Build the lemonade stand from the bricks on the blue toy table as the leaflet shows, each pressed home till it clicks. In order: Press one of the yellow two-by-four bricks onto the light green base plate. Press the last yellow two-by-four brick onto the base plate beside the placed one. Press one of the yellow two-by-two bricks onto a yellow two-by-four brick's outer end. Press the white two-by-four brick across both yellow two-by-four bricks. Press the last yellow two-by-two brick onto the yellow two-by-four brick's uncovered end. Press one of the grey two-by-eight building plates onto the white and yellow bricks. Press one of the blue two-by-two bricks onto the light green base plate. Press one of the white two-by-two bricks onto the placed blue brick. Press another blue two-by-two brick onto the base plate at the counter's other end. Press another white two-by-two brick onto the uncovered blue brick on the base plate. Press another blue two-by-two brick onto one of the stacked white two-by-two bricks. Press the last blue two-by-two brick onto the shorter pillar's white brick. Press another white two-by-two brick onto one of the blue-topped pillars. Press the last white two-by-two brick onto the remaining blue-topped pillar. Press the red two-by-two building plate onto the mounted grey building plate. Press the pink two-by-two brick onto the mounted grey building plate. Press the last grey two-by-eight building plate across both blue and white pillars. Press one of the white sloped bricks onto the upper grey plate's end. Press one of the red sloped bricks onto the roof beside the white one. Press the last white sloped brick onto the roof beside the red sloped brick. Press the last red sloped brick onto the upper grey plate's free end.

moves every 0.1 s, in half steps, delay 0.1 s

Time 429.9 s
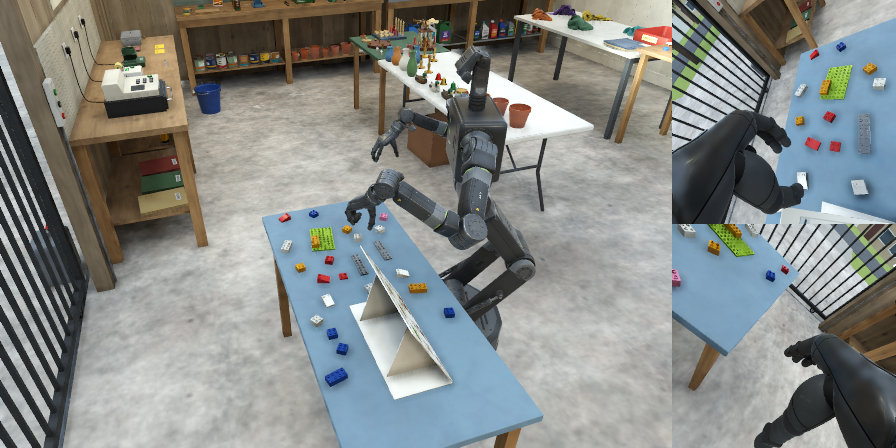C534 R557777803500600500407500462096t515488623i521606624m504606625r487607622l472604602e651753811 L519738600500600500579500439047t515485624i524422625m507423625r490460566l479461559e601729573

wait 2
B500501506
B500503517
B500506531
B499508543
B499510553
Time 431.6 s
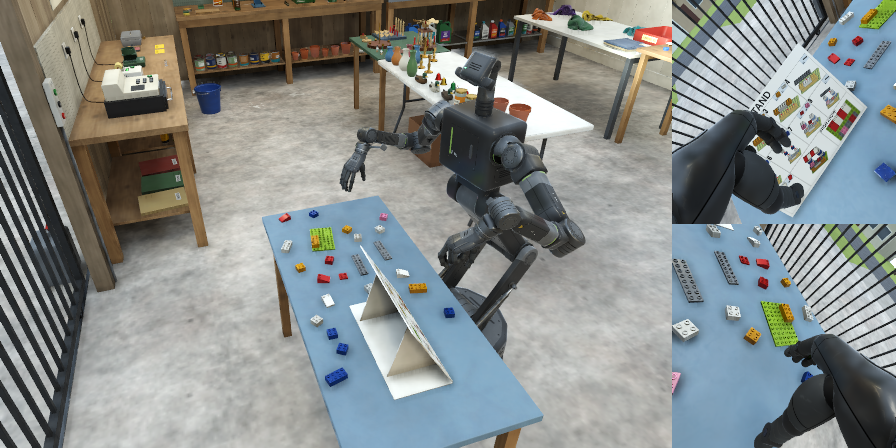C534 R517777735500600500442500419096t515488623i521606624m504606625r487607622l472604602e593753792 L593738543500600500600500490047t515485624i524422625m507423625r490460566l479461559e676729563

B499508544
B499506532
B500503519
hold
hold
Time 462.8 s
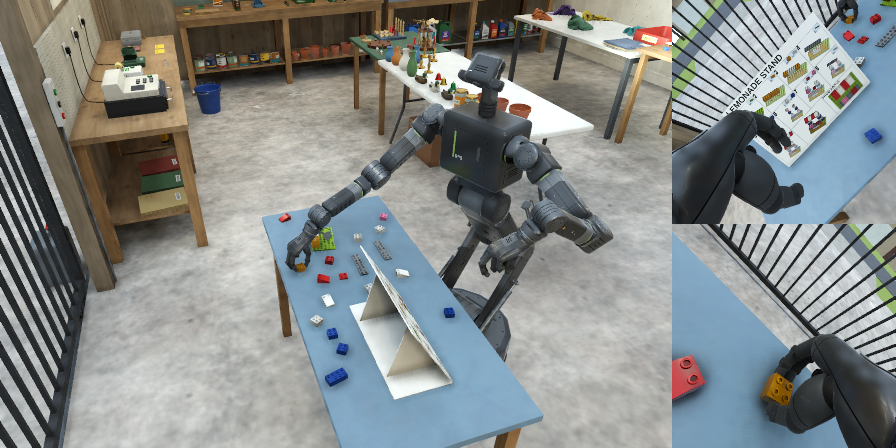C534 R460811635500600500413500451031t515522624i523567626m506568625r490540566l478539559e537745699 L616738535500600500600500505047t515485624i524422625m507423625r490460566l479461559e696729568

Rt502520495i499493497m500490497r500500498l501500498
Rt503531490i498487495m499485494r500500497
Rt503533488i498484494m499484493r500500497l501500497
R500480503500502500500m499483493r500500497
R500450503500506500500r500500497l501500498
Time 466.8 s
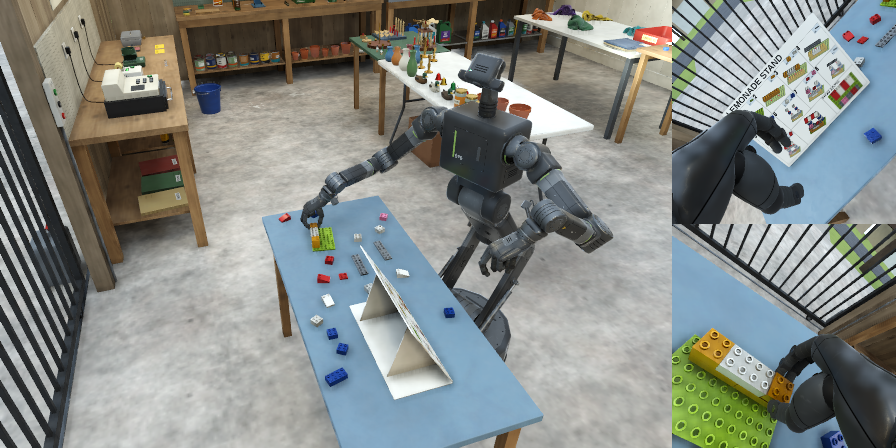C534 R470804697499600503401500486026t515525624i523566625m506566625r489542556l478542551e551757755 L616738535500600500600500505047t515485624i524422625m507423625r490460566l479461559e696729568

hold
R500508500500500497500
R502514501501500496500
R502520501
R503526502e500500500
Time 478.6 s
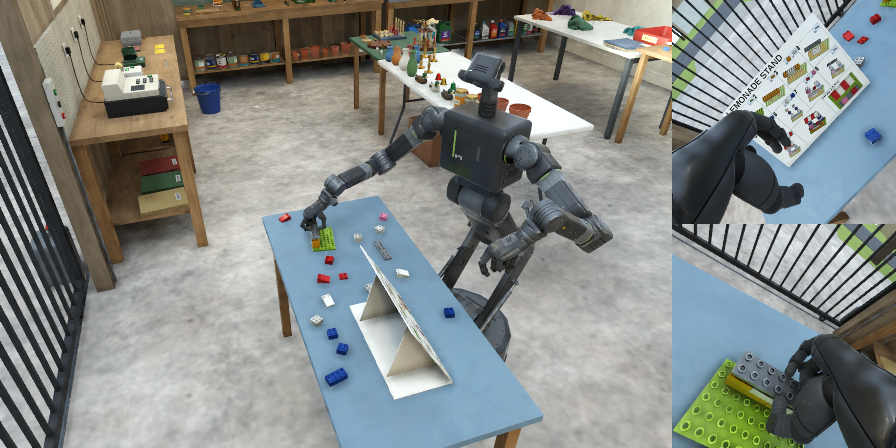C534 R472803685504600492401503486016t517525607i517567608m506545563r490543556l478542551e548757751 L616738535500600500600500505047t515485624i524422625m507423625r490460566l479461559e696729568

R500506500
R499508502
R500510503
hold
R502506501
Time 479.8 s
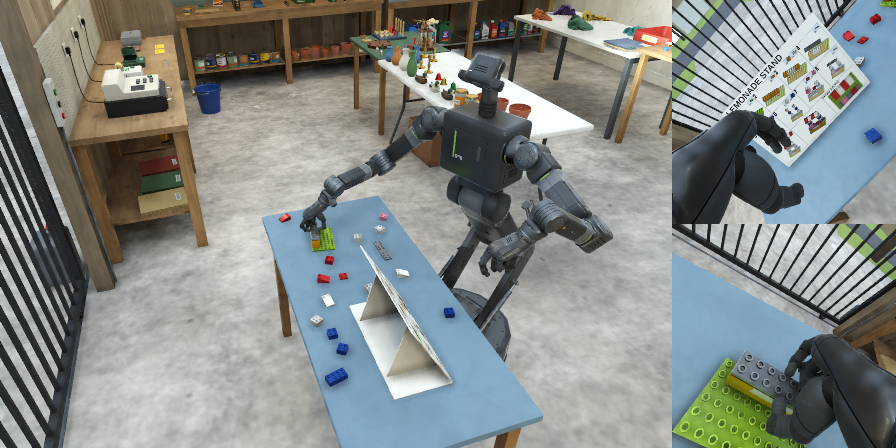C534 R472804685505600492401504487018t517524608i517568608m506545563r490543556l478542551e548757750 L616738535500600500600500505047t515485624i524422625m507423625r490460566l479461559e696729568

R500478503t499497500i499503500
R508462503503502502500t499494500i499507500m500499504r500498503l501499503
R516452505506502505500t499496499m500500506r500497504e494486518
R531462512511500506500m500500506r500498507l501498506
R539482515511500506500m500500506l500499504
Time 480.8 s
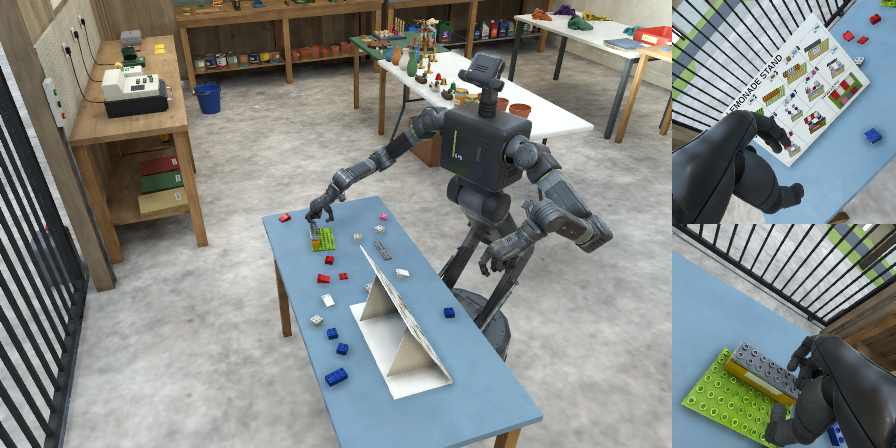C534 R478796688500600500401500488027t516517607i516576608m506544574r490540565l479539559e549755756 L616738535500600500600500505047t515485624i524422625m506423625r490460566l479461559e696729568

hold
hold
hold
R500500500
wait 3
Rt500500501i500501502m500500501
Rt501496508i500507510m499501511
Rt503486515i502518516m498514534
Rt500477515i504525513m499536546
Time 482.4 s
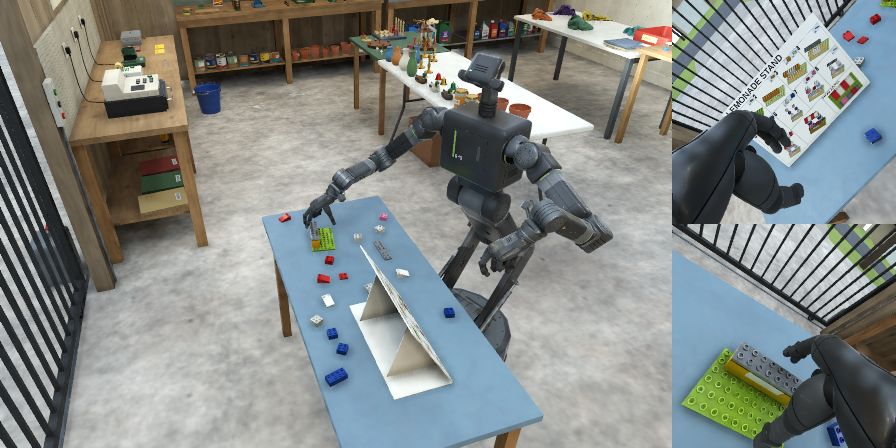C534 R478796688500600500401500488096t516488623i523603625m506605625r490540566l479539559e549755755 L616738535500600500600500505047t515485624i524422625m507423625r490460566l479461559e696729568

Rt500506501i501496500m500494500
Rt500511501i501491500m500488500
Rt500512501m500487500
Rt500512500i500495498m500488500
Rt500512500i500493499m500488500
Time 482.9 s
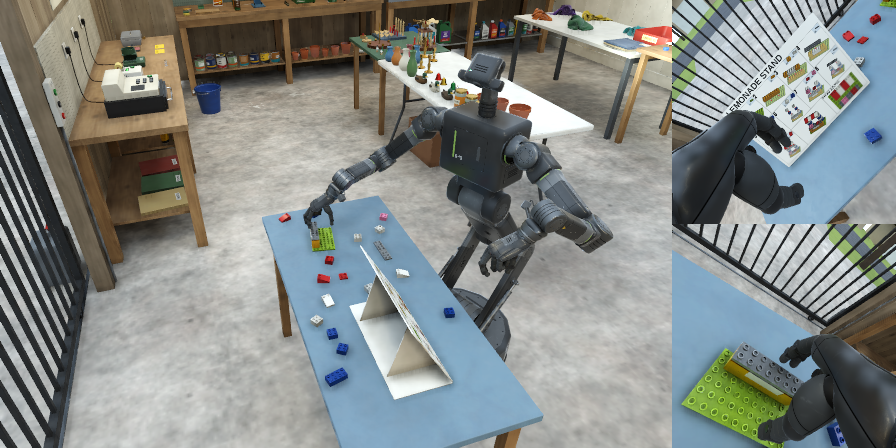C534 R478796688500600500401500488077t515500625i524592626m506593625r490540566l479539559e549755755 L616738535500600500600500505047t515485624i524422625m507423625r490460566l479461559e696729568

Rt500512500i500489500m500488500
Rt500512500i500488500m500488500
Rt500509500i500489500m500495500
Rt500502500i500495500m500495500
Rt500502500i500497500
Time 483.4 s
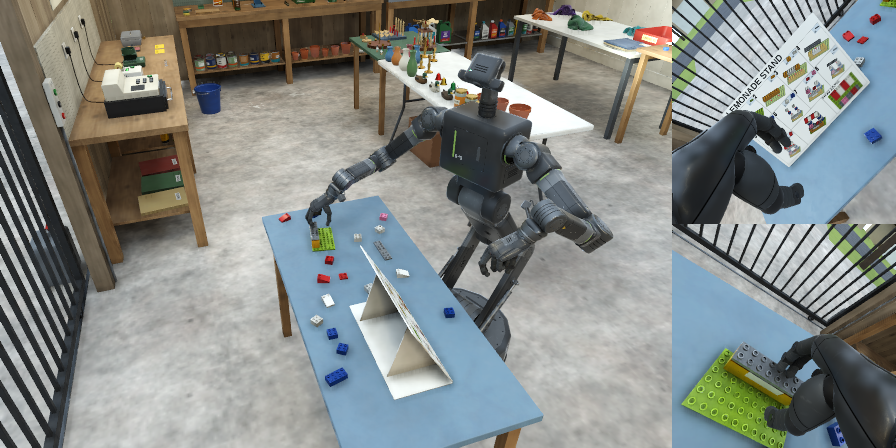C534 R478796688500600500401500488045t515517625i524576626m506577625r490540566l479539559e549755755 L616738535500600500600500505047t515485624i524422625m507423625r490460566l479461559e696729568

Rt500503500i500498500
Rt500512498i499493499m500494499r500500498l500500498
Rt500502500i500498500m500499500r500500501l500500501
Rt500497500i500502500m500501500r500500501l500500501
hold
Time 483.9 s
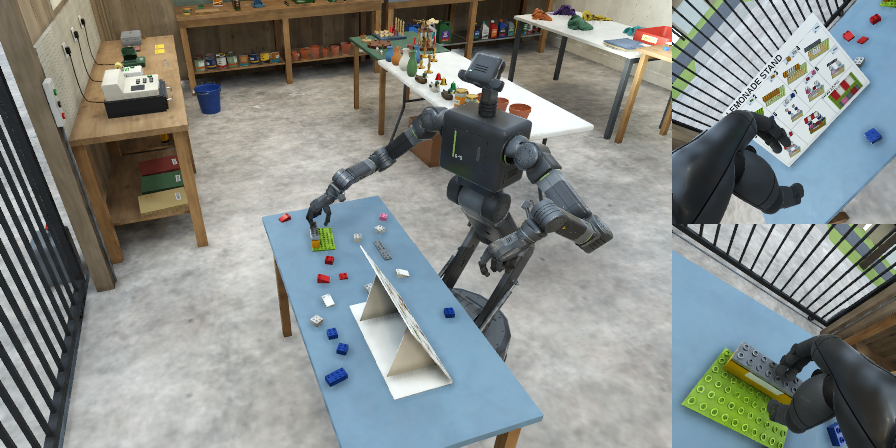C534 R478796688500600500401500488034t515523624i523572625m506572625r490540566l479539559e549755755 L616738535500600500600500505047t515485624i524422625m507423625r490460566l479461559e696729568

hold
hold
R502502501
R500504503
R500508503
R499510502
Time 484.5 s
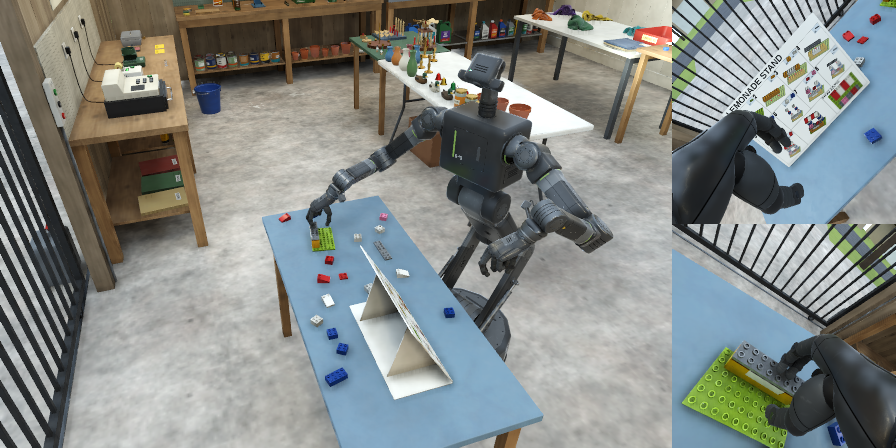C534 R479797688500600500401500488041t515519624i524575625m506574625r490540566l479539560e549755756 L616738535500600500600500505047t515485624i524422625m507423625r490460566l479461559e696729568

R500512500
R500512500501500498500
R502514501
R503520502502500497500
R505528504502500494500m501502501
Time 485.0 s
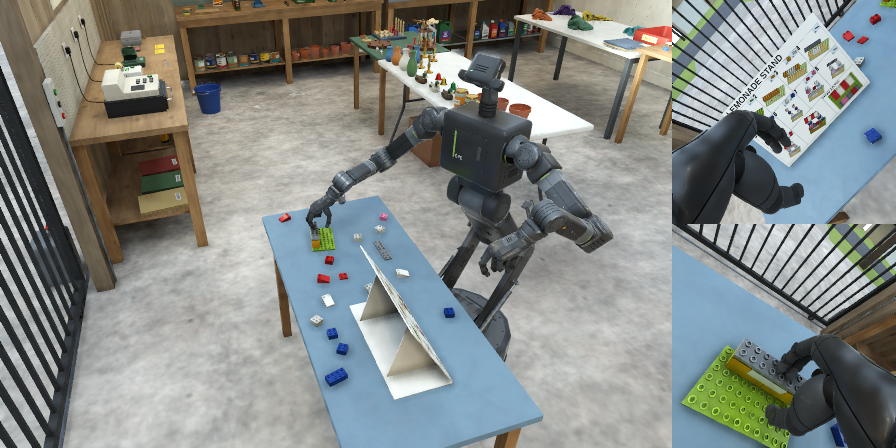C534 R478799688500600500401500488040t515519624i523574625m506573624r490540566l479539560e549756755 L616738535500600500600500505047t515485624i524422625m507423625r490460566l479461559e696729568

R508538503505500491500
R509546505m501503502
R511554506507498488500m500503502
R511554506
Ri501500502m500504502
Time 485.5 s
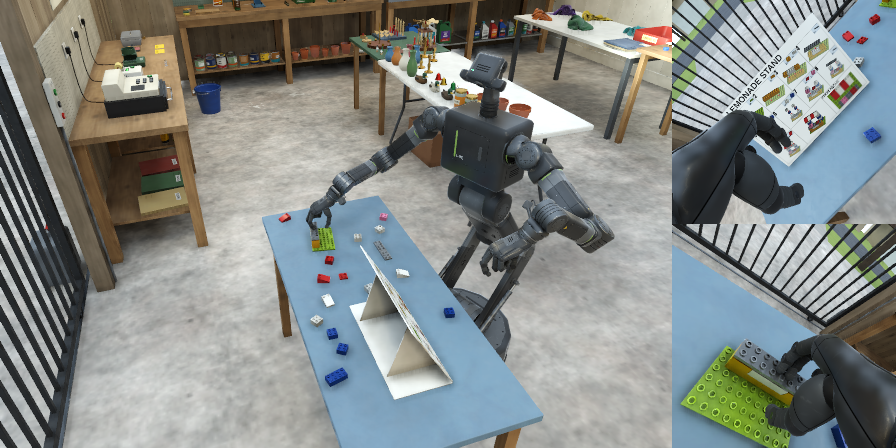C534 R478799688499600501401499488039t515519624i523574624m507572624r490540566l479539560e549756754 L617738536500600500600500505047t515485624i524422625m507423625r490460566l479461559e696729568

R512552507505500486500m500505503
Ri501501502m500506503
Ri501502502m500507503
Rm500508503
Ri501503502m500509503
R514554505
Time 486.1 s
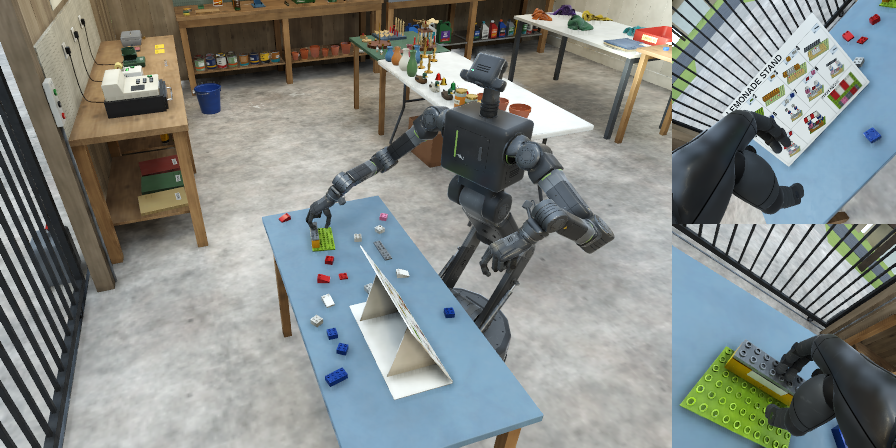C534 R478799688499600500401499488038t515519624i523573625m507571624r490540566l479539560e549756754 L617738536500600500600500505047t515485624i524422625m507423625r490460566l479461559e696729568

R514556505m499509503
Ri502503502m499510503
hold
R512556507m500510503
Ri502504502m500511503
hold
Rm500512503
hold
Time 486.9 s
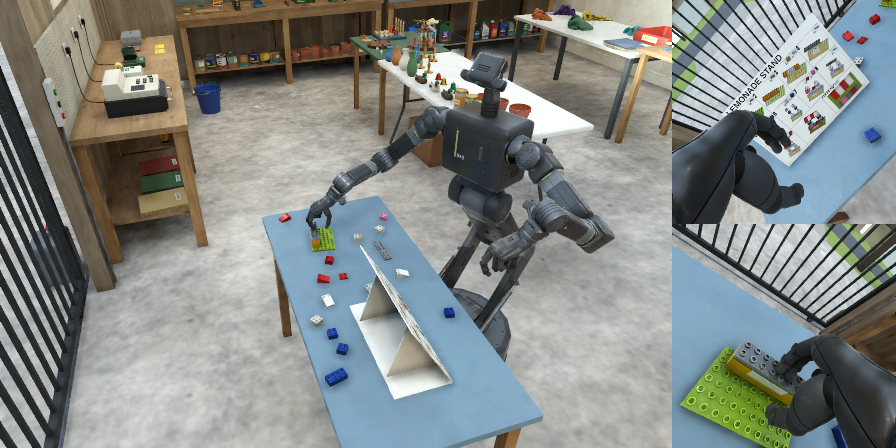C534 R478799688498600500401498488039t515519624i523573625m506573625r490540566l479539560e550756754 L617738536500600500600500505047t515485624i524422625m507423625r490460566l479461559e696729568

R512552507i502505502
R509522505504500488500m500512503
R503492502502500494500m500512503
R497480500500500497500m499510502
R496474499m499506501
R502476501i499497498m500498499
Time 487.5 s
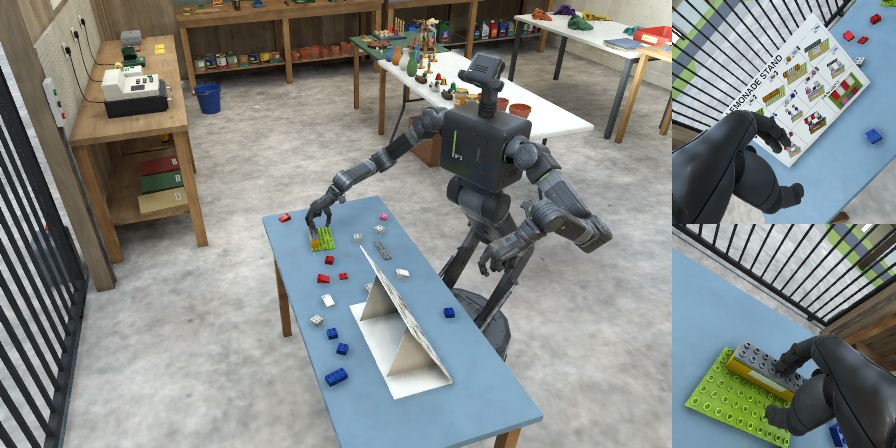C534 R478797688500600500401499488048t515519624i525578627m506585628r490540566l479539560e549756755 L616738535500600500600500505047t515485624i524422625m507423625r490460566l479461559e696729568

R503482500501498498500i499496498m500491498
R502490501m500491498
hold
hold
hold
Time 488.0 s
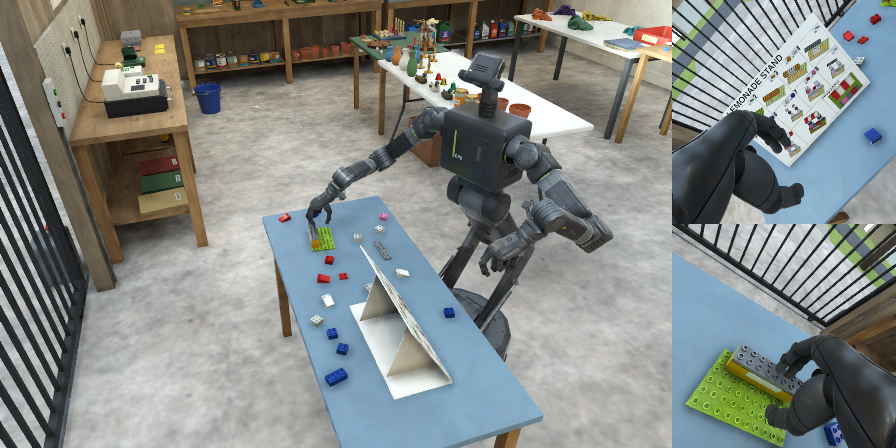C534 R479794688500600500401500487041t515519624i524574625m506575626r490540566l479539560e548755755 L616738535500600500600500505047t515485624i524422625m507423625r490460566l479461559e696729568

hold
R504506495497500500500
R507512491494502501500
R506516492
R502514497
R500512500498500499500
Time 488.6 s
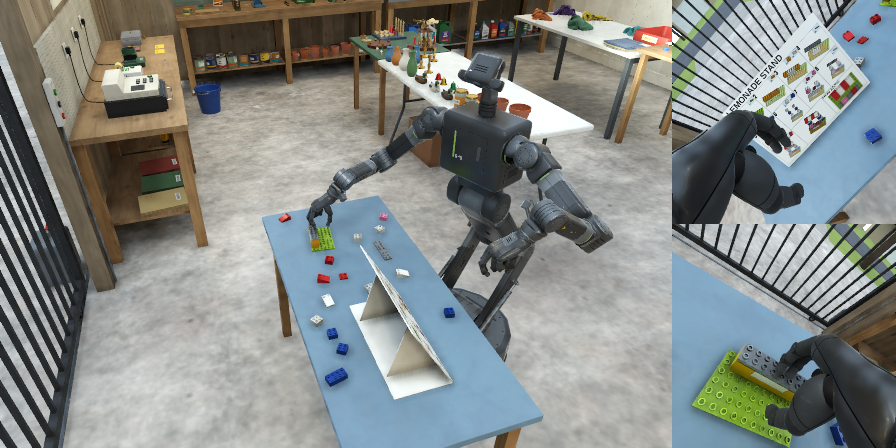C534 R479796686500600498401500488041t515519624i524574625m506575626r490540566l479539560e550756755 L616738535500600500600500505047t515485624i524422625m507423625r490460566l479461559e696729568

R500512500
R502512501500500497500
R503516502
R505522504502500494500m501500500
R506528502i499500500
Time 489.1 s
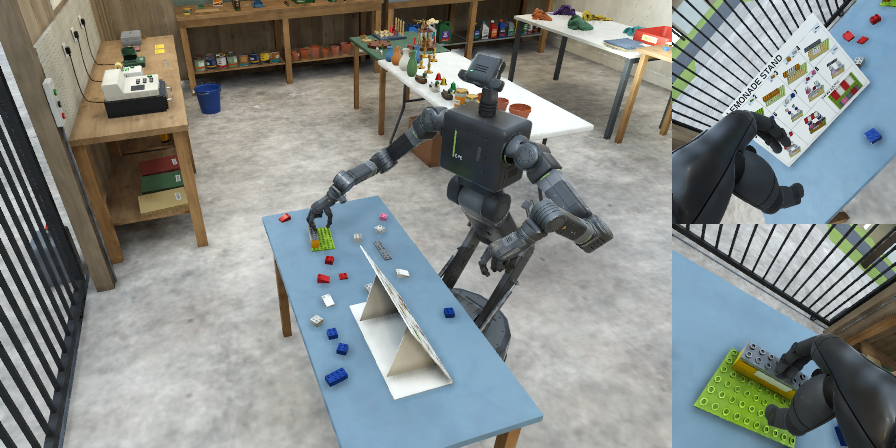C534 R479798686500600497401500488041t515519624i524574625m506575625r490540566l479539560e550757755 L616738535500600500600500505047t515485624i524422625m507423625r490460566l479461559e696729568

R508536503502500491500
R508542503503498490500m501500501
R509542505m501500502
hold
Ri500502501
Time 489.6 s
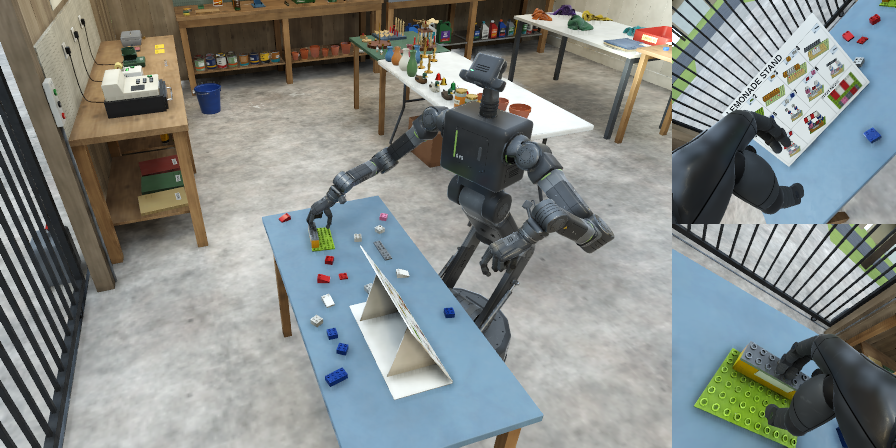C534 R479799686500600497401500488039t515519624i523573624m506573624r490540566l479539560e550757754 L617738536500600500600500505047t515485624i524422625m507423625r490460566l479461559e696729568

Rm500502502
Ri500503502m500503503
hold
Rm500504503
R506524505503500492500i500504501
R505500504501500496500i501504501
R500482503501500498500i501504501m501504503
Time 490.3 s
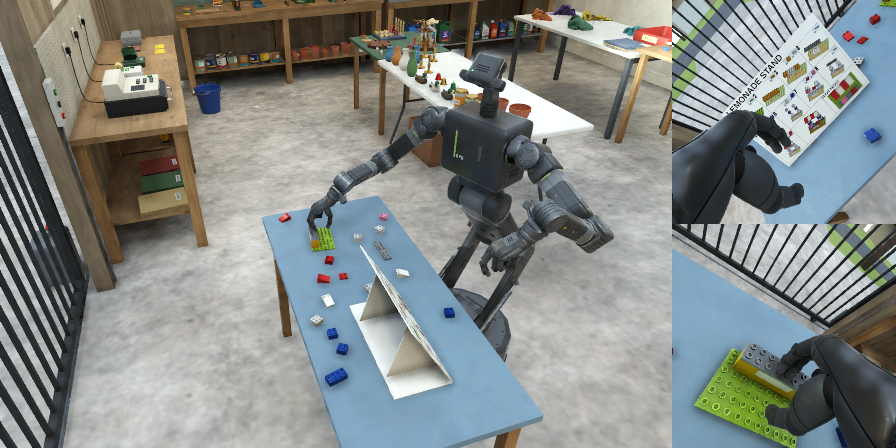C534 R480798686500600497401499488040t515519624i523574626m506574625r490540566l479539560e550757754 L617738536500600500600500505047t515485624i524422625m507423625r490460566l479461559e696729568

R499474502i500501500
R500474500i500498499m500499499
R502480501m499497498
R500486500
Rm500499499
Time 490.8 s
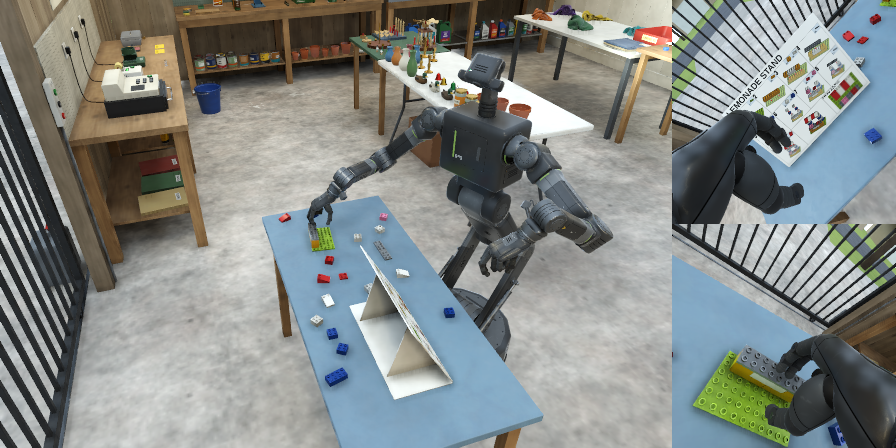C534 R480793686500600498401500488041t515519624i524574625m506575626r490540566l479539560e549756755 L616738535500600500600500505047t515485624i524422625m507423625r490460566l479461559e696729568

hold
hold
hold
R491512508502502501500e498496503
R485524513504502501500
R486526512
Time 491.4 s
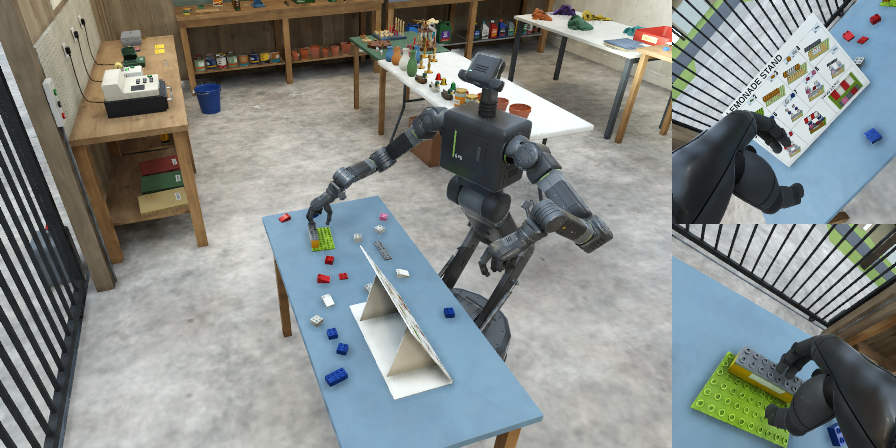C534 R478795687500600499401500488041t515519624i524574625m506574625r490540566l479539560e549755755 L616738535500600500600500505047t515485624i524422625m507423625r490460566l479461559e696729568

R494518505
R500514503
R502512501
R503514500501500498500
R502516501502500497500
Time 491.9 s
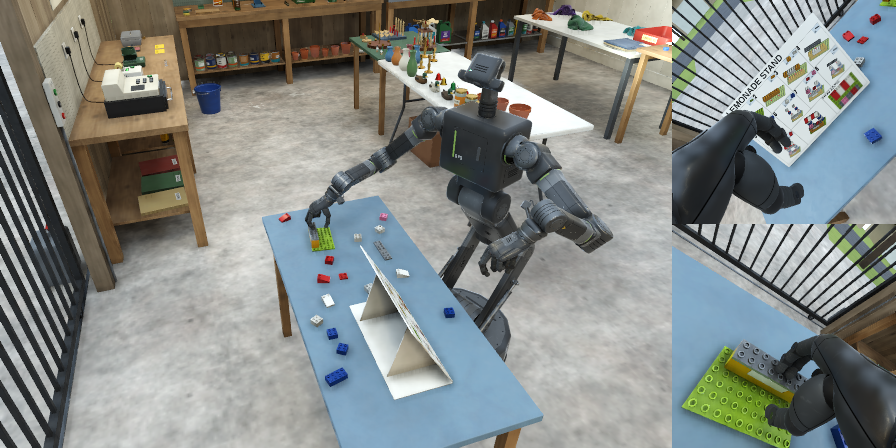C534 R477799688500600500401500488040t515519624i524574625m506574625r490540566l479539560e549756755 L616738535500600500600500505047t515485624i524422625m507423625r490460566l479461559e696729568

R503524502502500494500
R505532504503500492500
R508542503505498491500m500502501
R509550505i500501501m500503501
R511550506506500489500
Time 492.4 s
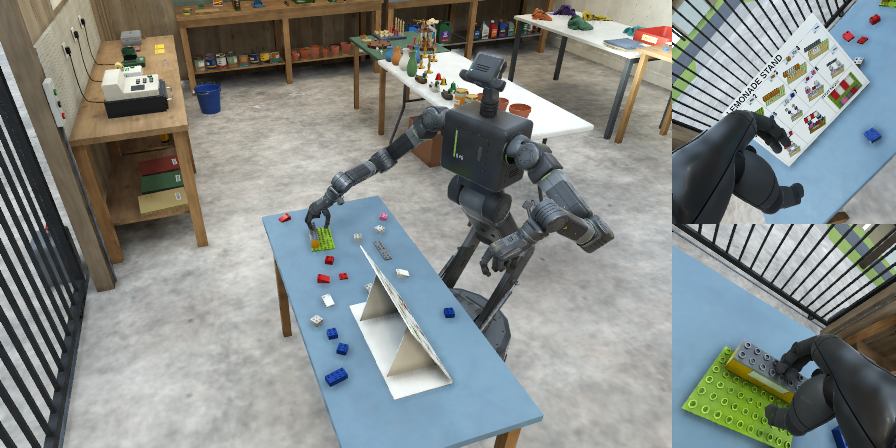C534 R477800688500600500401500488039t515519624i524573624m506572624r490540566l479539560e549756754 L617738536500600500600500505047t515485624i524422625m507423625r490460566l479461559e696729568

Rm500505502
Ri500502502
Rm500506502
Ri501503502
Rm500507502
Ri501504502
R509532505506498489500t500497500i501508502m500512502
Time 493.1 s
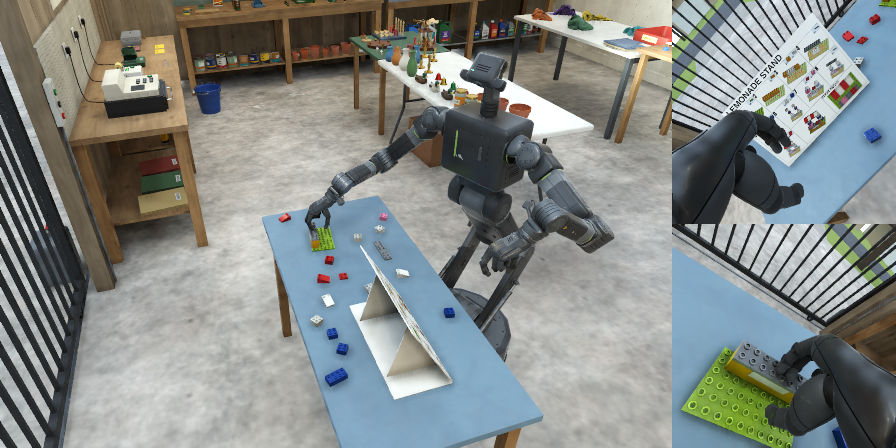C534 R477800688499600500401499489038t515519624i523573624m506572624r490540566l479539560e549756754 L617738536500600500600500505047t515485624i524422625m507423625r490460566l479461559e696729568

R505500504502500494500i501509502m500513502
R500480503500500497500i501509502m500513502
R496472502i501507501
R497466510500506500500i500499500m500498500
R498464526501516498500i500496499m500493499
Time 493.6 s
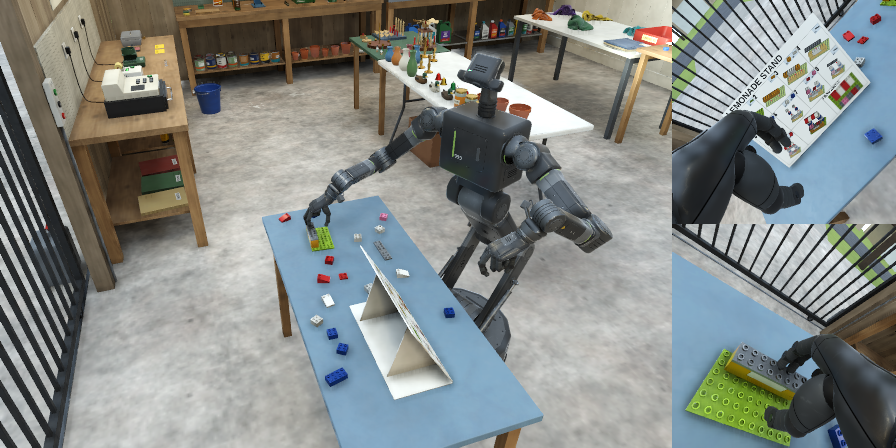C534 R477796688500600500401500489053t515516624i524583627m506586626r490540566l479539560e549756755 L616738535500600500600500505047t515485624i524422625m507423625r490460566l479461559e696729568

R493474555501532498500i500495499
R483494591500550500500m500496499
R477514618500562500500e517498531
R476522628500566500500e516498528
R478526627501566498500e514500518
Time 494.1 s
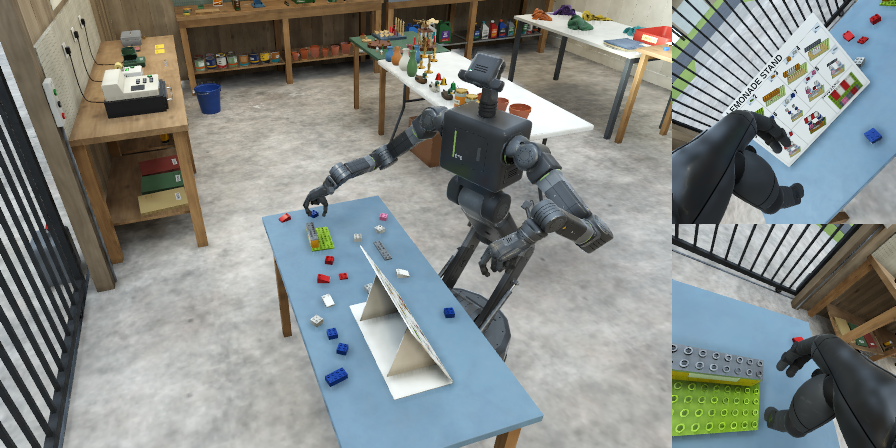C534 R474794708500600499403500526047t515516624i524578626m506578625r490540566l479539560e551755759 L616738535500600500600500505047t515485624i524422625m507423625r490460566l479461559e696729568

R478530622501566498500e512504507
R480538604500558500500e508506499
R486546573502544501500
R492540539502526501500
R497520513
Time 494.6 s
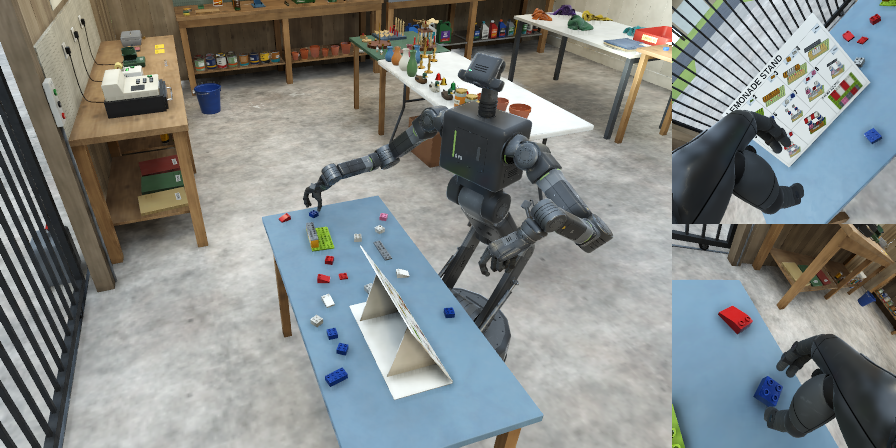C534 R469803733500600499426500568047t515516624i524578626m506578625r490540566l479539560e554755761 L616738536500600500600500505047t515485624i524422625m507423625r490460566l479461559e696729568

hold
hold
hold
R500516500501500498500t500502500i500497500m500498500
R498530499t500504500i500494500m500495500
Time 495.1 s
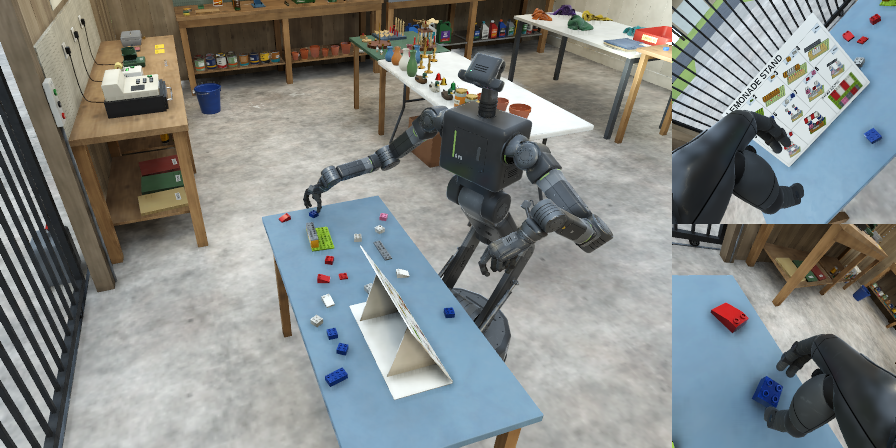C534 R469805734500600500428500569047t515516624i524578626m506578625r490540566l479539560e554756760 L616738536500600500600500505047t515485624i524422625m507423625r490460566l479461559e696729568

R498532499t500504500
R500524500t500504500i500494500m500495500
Rt500504500i500494500m500495500
R500504500t500504500i500494500m500495500
Rt500504500i500494500m500495500
